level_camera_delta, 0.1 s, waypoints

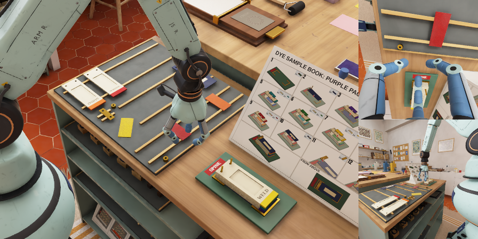R 46 794 754, 1 100 2, 92 -1 39, 42, tips 0 -32 146, 23 13 146, -24 14 146. Base. Camera 880, 2 70 72, 100 -3 0

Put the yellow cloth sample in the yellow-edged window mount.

R437507538500517500506t500500501i504503501m496502501 B500500500
